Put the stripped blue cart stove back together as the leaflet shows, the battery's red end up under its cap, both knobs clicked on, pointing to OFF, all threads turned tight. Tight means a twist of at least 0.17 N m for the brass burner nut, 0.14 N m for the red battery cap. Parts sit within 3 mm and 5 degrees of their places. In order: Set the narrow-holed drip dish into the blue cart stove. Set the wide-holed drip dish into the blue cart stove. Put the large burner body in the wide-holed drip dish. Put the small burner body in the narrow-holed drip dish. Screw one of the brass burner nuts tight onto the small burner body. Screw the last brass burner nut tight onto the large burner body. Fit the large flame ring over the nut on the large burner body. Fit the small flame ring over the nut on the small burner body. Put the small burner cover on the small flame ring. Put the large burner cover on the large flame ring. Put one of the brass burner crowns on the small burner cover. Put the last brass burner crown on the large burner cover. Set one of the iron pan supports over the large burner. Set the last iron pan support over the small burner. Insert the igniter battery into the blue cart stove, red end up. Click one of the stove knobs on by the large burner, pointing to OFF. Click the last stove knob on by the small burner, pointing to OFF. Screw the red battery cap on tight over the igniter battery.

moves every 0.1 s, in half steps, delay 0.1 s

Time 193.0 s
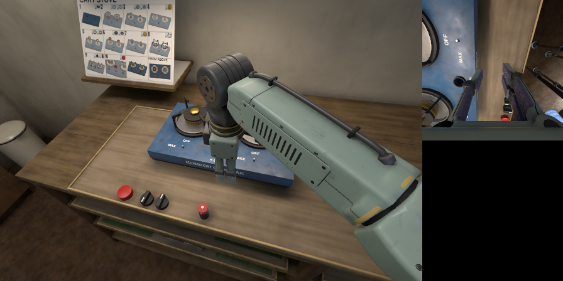C547 R500605320501600500476500403039e548552244

R436530440499540502500
R446532447498538501500
R462530466500530500500
R480524481501522502500
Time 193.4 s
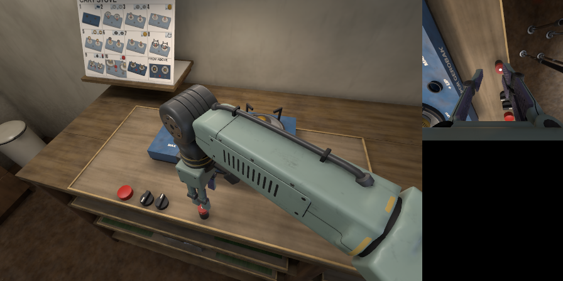C547 R487611308501600500450500413039e548549241

R492512494499512502500
R498504499
hold
hold
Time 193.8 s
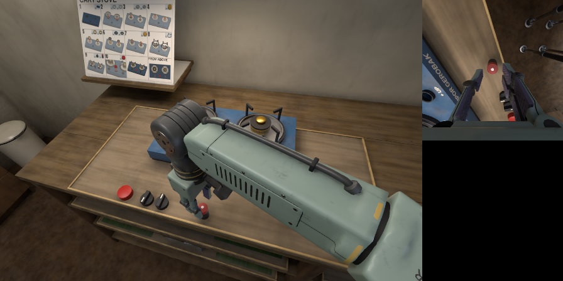C547 R484614306500600500441500419039e548549241

R502512499500500500496
R502522499
R500528500e502508501
R500526500e501508504
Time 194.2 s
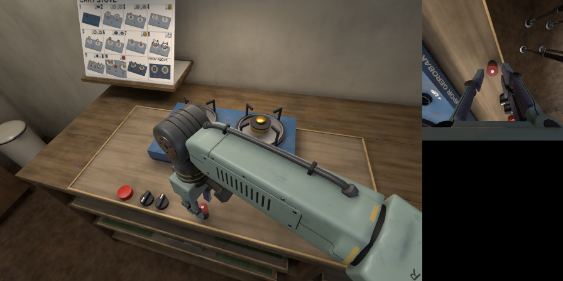C547 R484617305500600500441500419035e548551242

R500516500e502502499
hold
hold
R500500500500500500479
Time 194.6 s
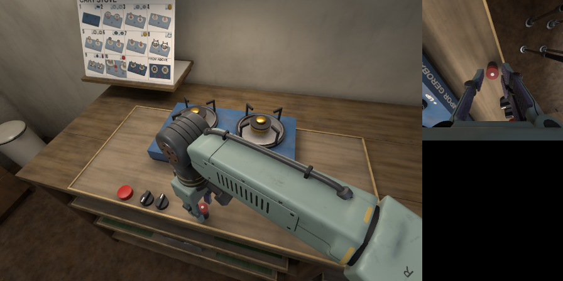C547 R484620305500600500441500419035e548551242

hold
hold
hold
hold
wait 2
